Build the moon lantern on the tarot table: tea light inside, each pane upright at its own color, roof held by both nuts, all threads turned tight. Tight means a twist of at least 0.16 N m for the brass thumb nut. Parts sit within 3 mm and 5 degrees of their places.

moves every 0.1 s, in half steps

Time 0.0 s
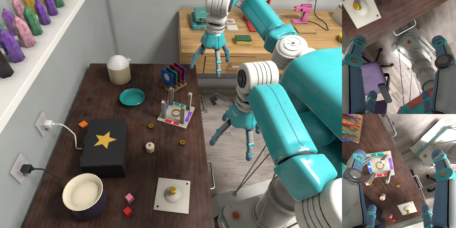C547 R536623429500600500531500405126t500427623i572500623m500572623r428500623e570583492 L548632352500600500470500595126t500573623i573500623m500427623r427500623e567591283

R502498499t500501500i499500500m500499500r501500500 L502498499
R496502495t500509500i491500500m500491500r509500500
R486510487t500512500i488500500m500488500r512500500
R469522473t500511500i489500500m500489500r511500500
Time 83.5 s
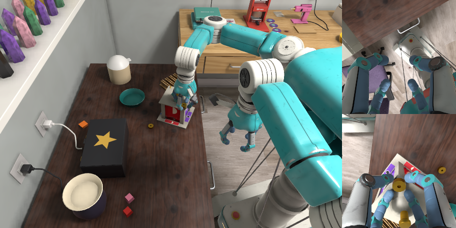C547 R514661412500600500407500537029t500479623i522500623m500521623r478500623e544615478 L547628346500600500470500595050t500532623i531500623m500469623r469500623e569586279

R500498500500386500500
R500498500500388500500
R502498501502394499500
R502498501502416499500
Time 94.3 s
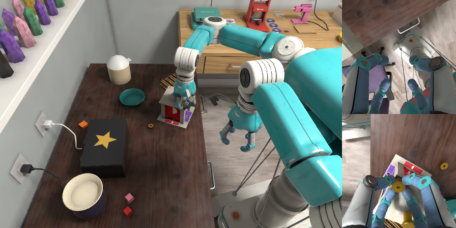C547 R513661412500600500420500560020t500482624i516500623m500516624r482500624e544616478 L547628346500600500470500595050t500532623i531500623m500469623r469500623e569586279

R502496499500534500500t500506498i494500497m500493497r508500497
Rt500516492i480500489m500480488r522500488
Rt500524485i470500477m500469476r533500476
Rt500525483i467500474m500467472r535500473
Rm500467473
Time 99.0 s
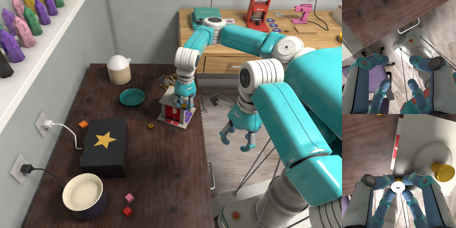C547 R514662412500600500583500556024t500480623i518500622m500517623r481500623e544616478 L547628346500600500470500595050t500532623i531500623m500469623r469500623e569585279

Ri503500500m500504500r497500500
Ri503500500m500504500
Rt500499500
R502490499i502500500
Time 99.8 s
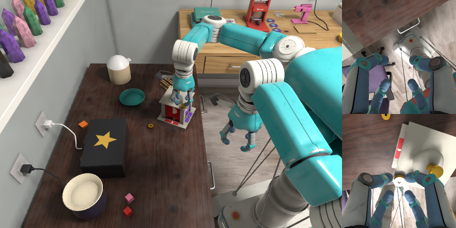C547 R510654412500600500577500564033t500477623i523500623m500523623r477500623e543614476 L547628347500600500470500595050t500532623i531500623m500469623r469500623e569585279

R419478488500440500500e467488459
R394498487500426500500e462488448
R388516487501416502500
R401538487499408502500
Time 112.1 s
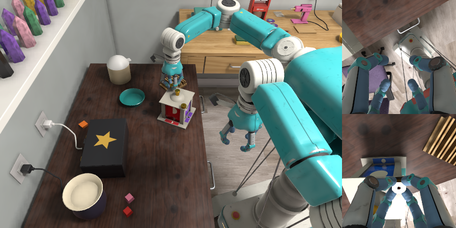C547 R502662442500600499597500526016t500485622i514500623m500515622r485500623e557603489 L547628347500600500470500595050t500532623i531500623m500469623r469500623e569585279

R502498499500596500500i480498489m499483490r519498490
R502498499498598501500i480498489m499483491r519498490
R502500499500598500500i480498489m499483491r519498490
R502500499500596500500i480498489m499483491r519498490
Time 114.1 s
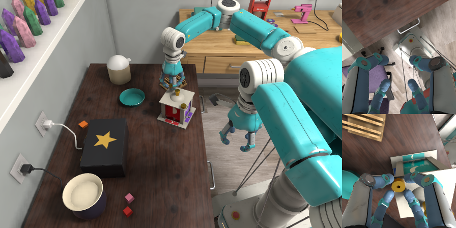C547 R502661442499600499530499405029t500479623i521500623m500521623r478500623e557603489 L547628346500600500470500595050t500532623i531500623m500469623r469500623e569585279

R501496502501404502500t500499500m500501500
R500496500500404500500
R502498499500404500500
R502498499501404502500
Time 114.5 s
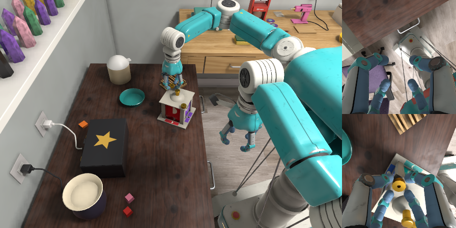C547 R502661441500600499585500447030t500478623i521500623m500521623r478500623e557604489 L547628346500600500470500595050t500532623i531500623m500469623r469500623e569585279

R502498501501402502500
R502496501502404501500
R502496499502406499500
R500498500500404500500
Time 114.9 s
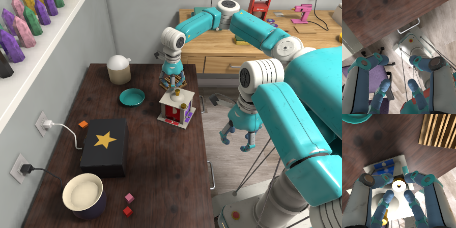C547 R502661441500600500599500515030t500478623i521500623m500521623r478500623e557604489 L547628346500600500470500595050t500532623i531500623m500469623r469500623e569585279

R500498500500404500500
R502498501500404500500
R502496499500406500500
R502496501501404502500
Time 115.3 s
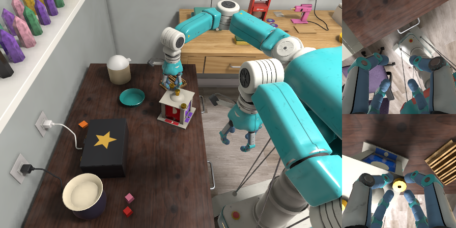C547 R502661441500600499565501576030t500478623i521500623m500521623r478500623e557605489 L547628346500600500470500595050t500532623i531500623m500469623r469500623e569585279

R502496501501402502500
R502498501500404500500
R500498500500406500500
R500498500500404500500
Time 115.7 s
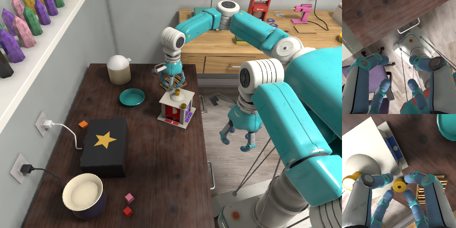C547 R502661442500600499500501600030t500478623i521500623m500521623r478500623e557605490 L547628347500600500470500595050t500532623i531500623m500469623r469500623e569585279

R502498499501404502500
R502498499501404502500
R501496502500404500500
R501496502502404499500
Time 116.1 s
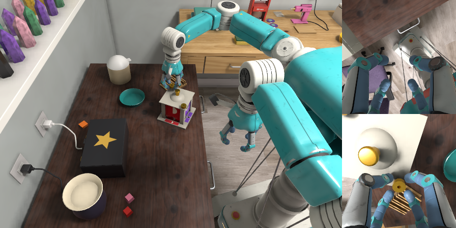C547 R502661442500600499435501576030t500478623i521500623m500521623r478500623e557606490 L547628347500600500470500595050t500532623i531500623m500469623r469500623e569585279

R502498499501404502500
R502498499501404502500
R502496501500404500500
R502496499502406499500
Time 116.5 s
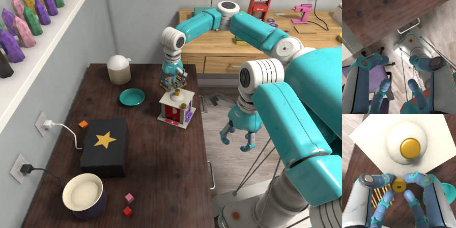C547 R502661442500600499401500516030t500478623i521500623m500521623r478500623e557606490 L547628347500600500470500595050t500532623i531500623m500469623r469500623e569585279

R500498500500426500500
R500500500500448500500
R502500501500474500500
hold
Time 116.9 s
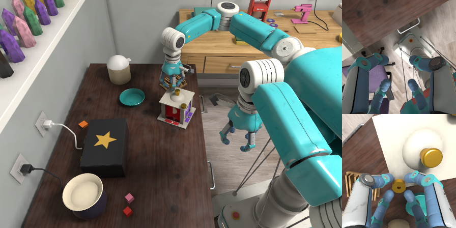C547 R502661442500600499401500484030t500478623i521500623m500521623r478500623e557606490 L547628347500600500470500595050t500532623i531500623m500469623r469500623e569585279

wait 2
R500498500
R498500501502500499500t500504500i496500500m500496500r504500500
R498500501502504499500i495500500r505500500
R500498500500514500500t500504500i495500500m500495500
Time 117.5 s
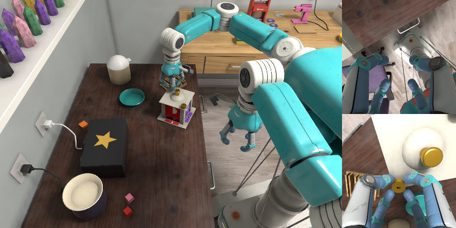C547 R501661442500600500401500485025t500481623i519500623m500519623r481500623e557607489 L547628346500600500470500595050t500532623i531500623m500469623r469500623e569585279

R502496501500550500500t500504500i495500500m500495500r505500500
R502496501500588500500t500501500i495500500m500495500r505500500
R502498499501608502500t500499500i499500500m500495500r505500500
R502498499501612502500t500503498i494500497m500496498r504500498
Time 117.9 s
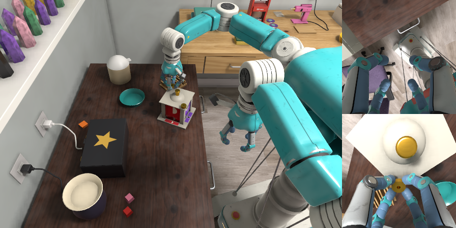C547 R501661442500600500408500538020t500482623i516500624m500515624r484500624e557607489 L547628347500600500470500595050t500532623i531500623m500469623r469500623e569585279

R502498499498612501500t500509496i487500493m500489494r511500494
R502498499498612501500t500513494i481500490m500483490r517500490
R502498499500610500500t500509496i485500492m500486492r514500492
R502496499500610500500i486500493m500487493
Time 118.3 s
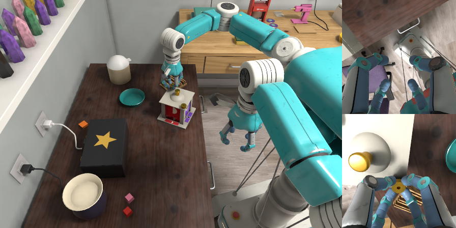C547 R501662442500600500465500594017t500484622i515500623m500514623r485500623e557607489 L547628347500600500470500595050t500532623i531500623m500469623r469500623e569585279

R500496500498612501500
R500496500498612501500t500509496i485500492m500486492r514500492
R500496500500612500500
R499496498500612500500t500510495i483500491m500484491r516500491
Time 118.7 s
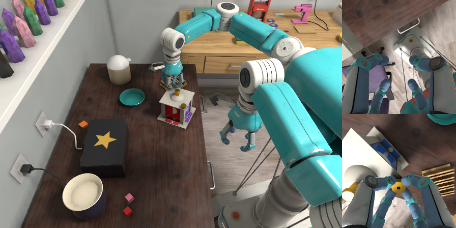C547 R502662442500600500544500590017t500484622i515500623m500514623r485500623e557607489 L547628347500600500470500595050t500532623i531500623m500469623r469500623e569585279

R499496498501614502500t500512494i482501490m500482490r518501490
R500496500501612502500i481501489m500481489r519501489
R500496500500612500500i481501489r519501490
R500496500500612500500i481501489r519501490
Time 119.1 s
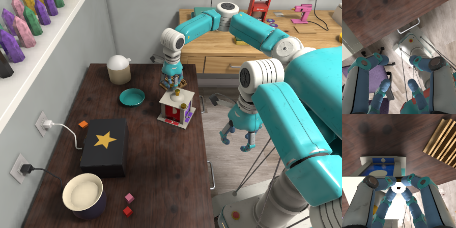C547 R502662442500600500596500528016t500485622i515500623m500514622r485500622e557607489 L547628346500600500470500595050t500532623i531500623m500469623r469500623e569585279

R500496500500612500500
R500496500501610502500
R500496500501612502500
R500496500500612500500e500492500 Le500500500
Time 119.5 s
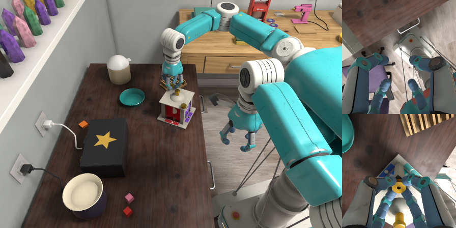C547 R502662442500600500586500449016t500485622i515500623m500514622r485500623e557607489 L547628347500600500470500595050t500532623i531500623m500469623r469500623e569585279

R500496500498612501500i481501489r518501490
R501496502500612500500t500510495i483501491m499484492r516501492
R501496502500612500500t500509496i485502492m499486493r513502493
R501496502500614500500t500507496i488501494m500489494r511501494
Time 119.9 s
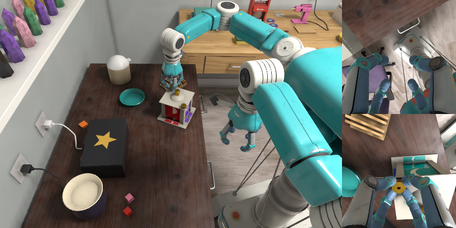C547 R501662442500600500521500402017t500485622i515500623m500515623r485500623e557606489 L547628346500600500470500595050t500532623i531500623m500469623r469500623e569585279

R501496502501612502500t500503499i496500498m500496498r504500498
R501496502500606500500t500499500i501500500m500501500r499500500
R501494502500572500500t500498500i502500500m500502500r498500500
R502492501t500497500i503500500m500503500r497500500
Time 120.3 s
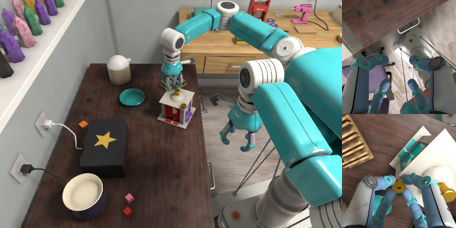C547 R501661442500600500453500412021t500483623i517500623m500517623r483500623e557606489 L547628346500600500470500595050t500532623i531500623m500469623r469500623e569585279

R502492499500468500500t500496500i503500500m500503500r496500500
R502494499500418500500t500498500r497500500
R502498499500394500500t500499500i503500500m500503500r497500500
R502498501500388500500t500499500
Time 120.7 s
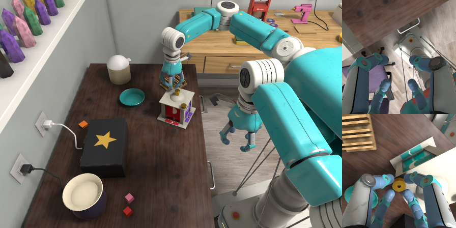C547 R501661442500600500497500400027t500480623i520500623m500520623r480500623e557606489 L547628346500600500470500595050t500532623i531500623m500469623r469500623e569585279

R502498499500390500500
R502498499500388500500r499500500
R500498500500388500500t500499500m500501500
R501498502500390500500
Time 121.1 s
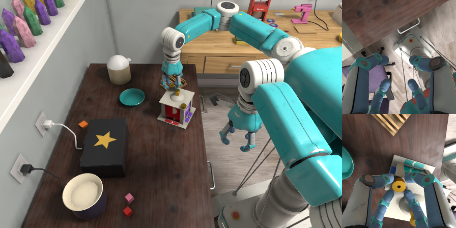C547 R501661442500600500571500429029t500479623i522500623m500521623r479500623e557606489 L547628346500600500470500595050t500532623i531500623m500469623r469500623e569585279

R502496501500390500500
R502496499500390500500
R502498499500388500500
R502498499501388502500
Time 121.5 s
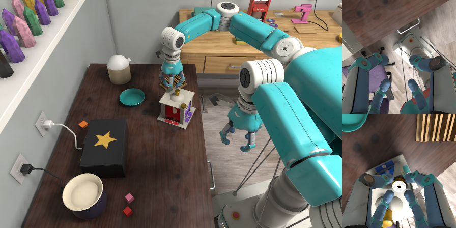C547 R501661442500600500600500503030t500478623i522500623m500522623r478500623e557606489 L547628346500600500470500595050t500532623i531500623m500469623r469500623e569585279

R502496499501390502500
R502496501500388500500
R501498502502390499500
R500498500500390500500
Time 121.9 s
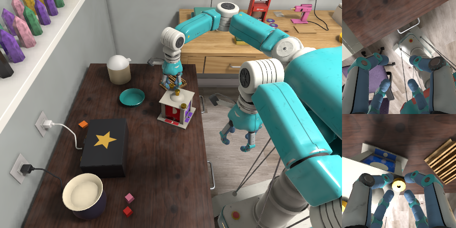C547 R501661442500600500566500575030t500478623i522500623m500522623r478500623e557607489 L547628347500600500470500595050t500532623i531500623m500469623r469500623e569585279

R502498499500390500500
R502498499500388500500e501494502
R502496501500390500500
R501496502500390500500
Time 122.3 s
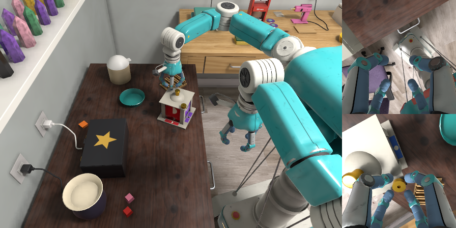C547 R501661442500600500491500600030t500478623i522500623m500522623r478500623e557606489 L547627346500600500470500595050t500532623i531500623m500469623r469500623e569585279

R502498499500390500500
R502498499500388500500
R502498499500388500500
R501498502500390500500
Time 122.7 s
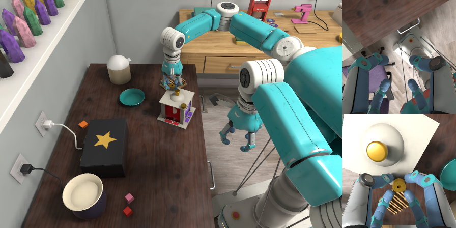C547 R501661442500600500422500562030t500478623i522500623m500522623r478500623e557606489 L547628346500600500470500595050t500532623i531500623m500469623r469500623e569585279

R501496502500390500500
R502496499500394500500
R502498499500418500500
R502500499501448502500
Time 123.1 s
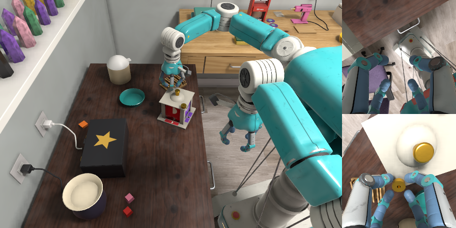C547 R501661442500600499400500495030t500478623i522500623m500522623r478500623e557607489 L547628346500600500470500595050t500532623i531500623m500469623r469500623e569585279

R501500502501476502500
R502498501500492500500
hold
hold
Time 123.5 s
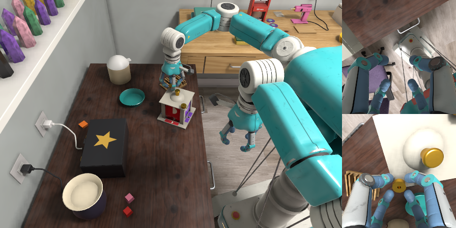C547 R501661442500600499401500483030t500478623i522500623m500522623r478500623e557607489 L547628347500600500470500595050t500532623i531500623m500469623r469500623e569585279

R500498500
R500500500502502499500t500503500i495500500m500496500r504500500
R502500499502504499500t500504500m500495500r505500500
R502498499500514500500t500504500i494500500m500495500
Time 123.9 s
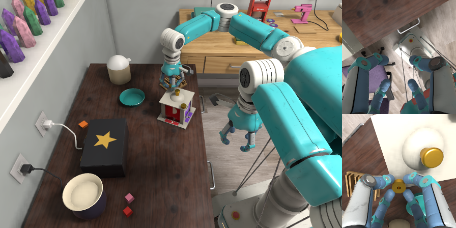C547 R501662442500600500401500486024t500481623i518500624m500519623r482500623e557607489 L547628346500600500470500595050t500532623i531500623m500469623r469500623e569585279

R502496499500550500500t500504500i494500500m500495500r505500500
R500496500500590500500t500504501i494500500m500495500r505500500
R500498500501608502500t500501500i498500499m500499499r501500499
R502498501499610502500t500505497i490500495m500492496r509500496
